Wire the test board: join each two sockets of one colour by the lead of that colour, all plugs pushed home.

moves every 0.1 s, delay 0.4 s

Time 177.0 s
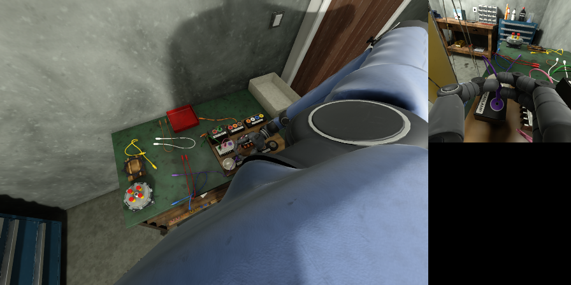C558 R531707355422534447443497582000t500487659i515504660m485512659e637566375 E461558

R500503497e499506500
R499501499e499505500
R499501499i500490494m500490496e499505500
R499501499e499504500
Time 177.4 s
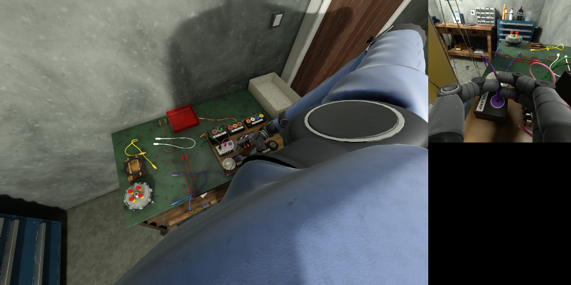C558 R531710356422533447445503583000t500487659i515504660m485512659e635569375 E461558

R501502500
R504502501
R505501503
R505501503
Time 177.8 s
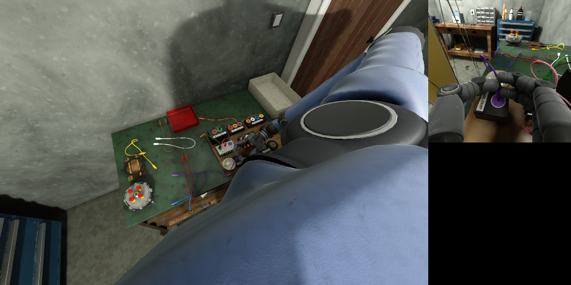C558 R531711356422533447445503584000t500487659i515504660m485512659e635570375 E461558

R506501504
R506501504t500513492
hold
Rm500489494
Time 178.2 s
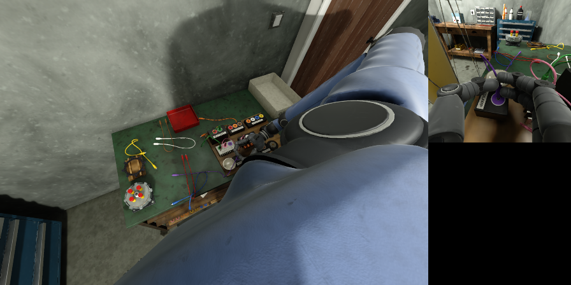C558 R532711357422533447445503584000t500487659i515504660m485512660e636570375 E461558

R501500501
hold
R501500500t500514491i500490495
hold
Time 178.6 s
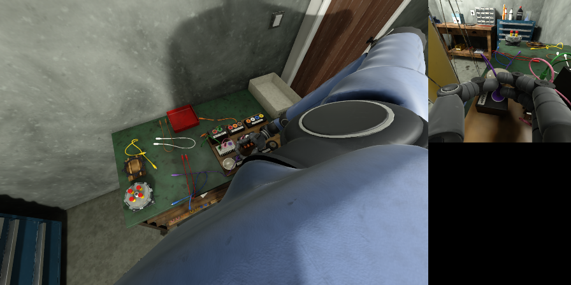C558 R533711358422533447445503584000t500486660i515503660m485512661e636570375 E461558

Rt500516489i500489494m500488493
R501500499501500501500t500522485i500485491m500483490
R501500498501500503500t500522484i500484490m500483489
R501502499m500482489
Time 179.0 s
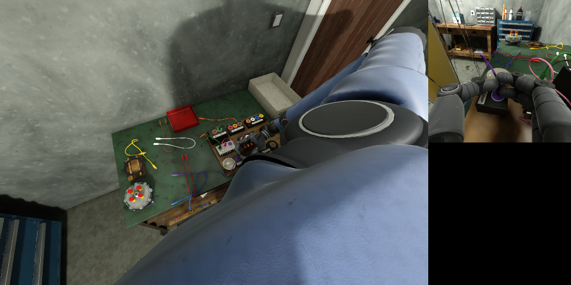C558 R533711358422533447445503584000t500486660i515503659m485512661e636570375 E461558

R501504499t500523483
R501506499500500500500
R501507499
R501507499
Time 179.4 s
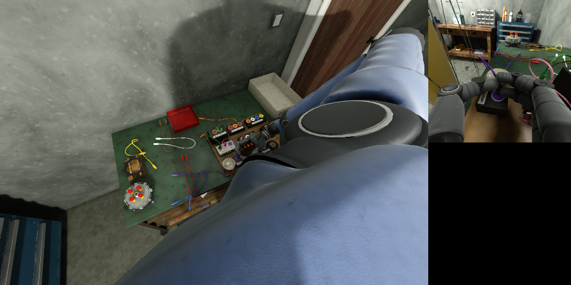C558 R534711357421531447445501584000t500486660i515502660m485512661e636571375 E461558

R501509499
hold
R500509499
hold
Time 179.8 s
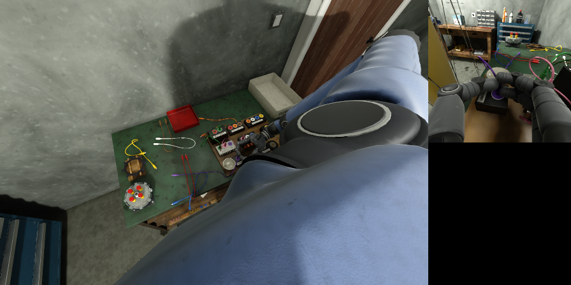C558 R534713358421530447445501583000t500487660i515502660m485512661e635572376 E461558

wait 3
R500509499
hold
R501510500
R502510501
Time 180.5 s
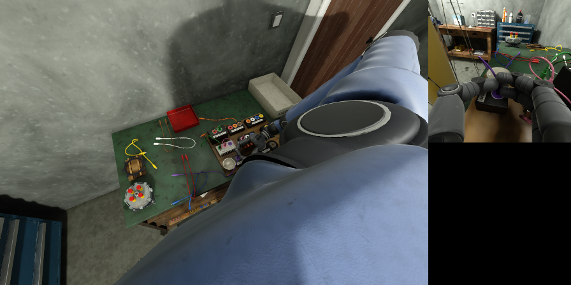C558 R534713359421530447445501583000t500487660i515502659m485512661e635573376 E461558

R502510499
R501510497
R499510497
R498510498
R498510500
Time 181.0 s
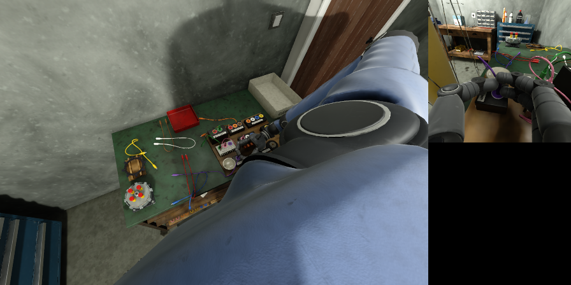C558 R534713359421530447445502583000t500487660i515502659m485512661e635573377 E461558

hold
R499509500
R500509499
hold
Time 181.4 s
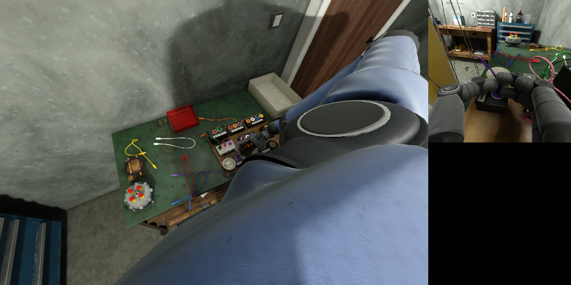C558 R534713359421530447445502584000t500486660i515502659m485512661e635573376 E461558

hold
R500504499
R500501498t500522484i500485490
R499500498t500516488i500492494m500488492
Rt500502496i500507499m500499497
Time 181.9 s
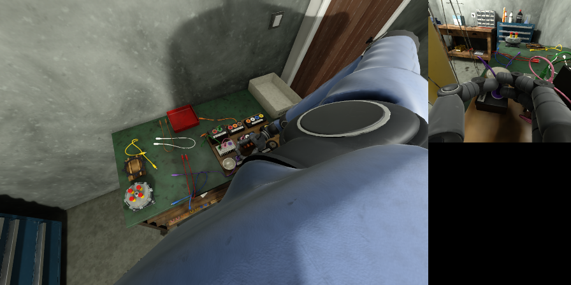C558 R534713359421530447445502584000t500486660i515502659m485512661e635573376 E461558

Rt500493500i500517501m500507499
Rt500491500i500518502m500509500
Rt500491500i500516502m500509501
Rt500496499i500506501m500504501
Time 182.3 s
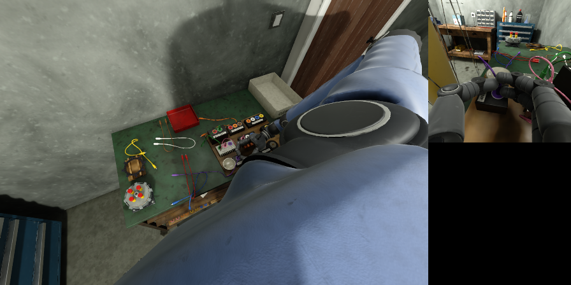C558 R534712358421530447445502584000t500486660i515502659m485512661e635572375 E461558

Rt500500499i500501500m500501500
Ri500498500
hold
hold
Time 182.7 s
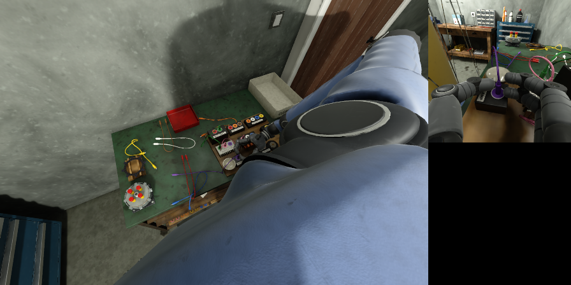C558 R534713358421530447445501584019t500478660i515520660m485519660e635572375 E461558

hold
R504486502t500499500i500501500m500501500
R507472504502500500500
R502462503509498498500
R494457500517495496500i500501500m500501500
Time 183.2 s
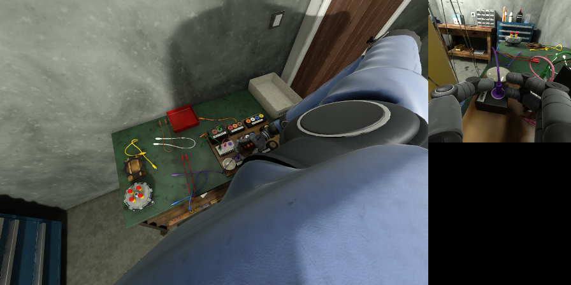C558 R534713357421530447445501584020t500478659i515520660m485520660e635572375 E461558

R482459495524491494500
R468465491530487492500
R458474489532484490500
R455482488533481489500
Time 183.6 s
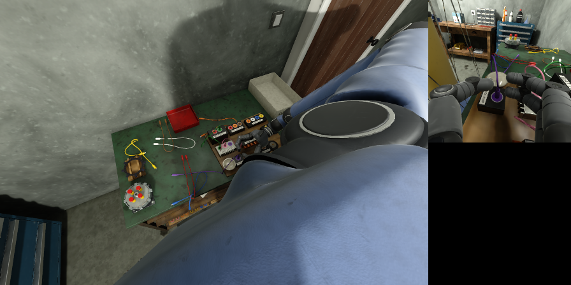C558 R536705359421533448445499584021t500477659i515521660m485521660e643563369 E461558

R456489488531478488500
R458493488529477487500
R462494489525477488500
R468496490520480490500e452517543
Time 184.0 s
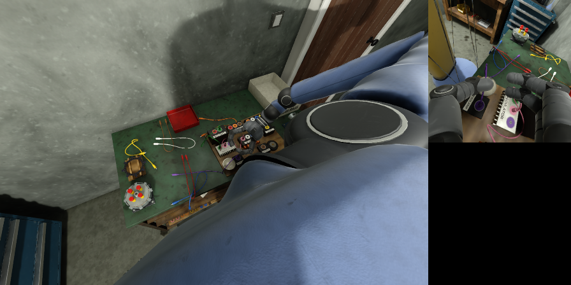C558 R523689357435563457429472565022t500477659i515522660m485522660e651554361 E461558

R472498491516482491500
R475498491514482491500
R476499491512483491500
R475499491510483491500
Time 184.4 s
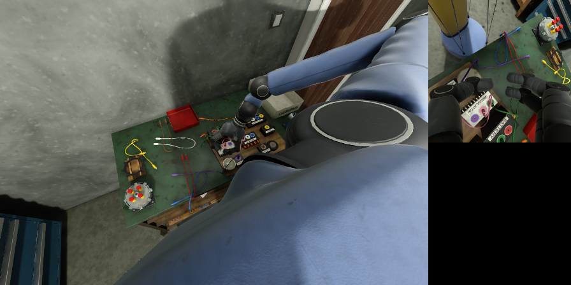C558 R508686353458586471410465526022t500477659i515522660m485522660e637561375 E461558

R476500491509483491500e430508534
R476500491509482492500e426505529
R475499491508481492500
R474500490507480492500
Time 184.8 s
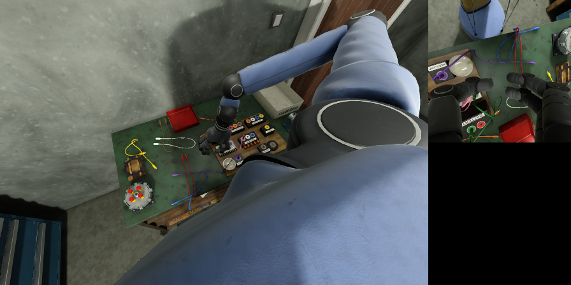C558 R496685350478597486404476488022t500477659i515522660m485522660e612567393 E461558

R472500490506478492500
R464502488504472495500
R456505487502466498500e436503505
R454510486500464500500e436488503
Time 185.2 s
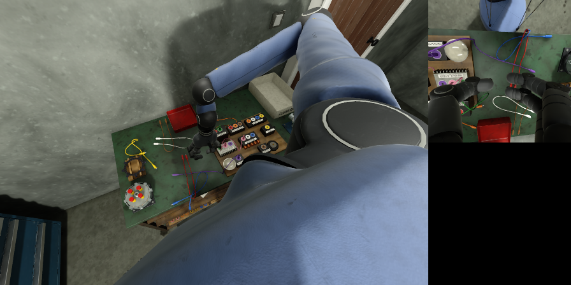C558 R486685347492600495410491458022t500477659i515522660m485522660e579570406 E461558

R454516487500465500500e436486500
R456524488500467500500e446501496
R460531489500469500500
R467537491500473501500
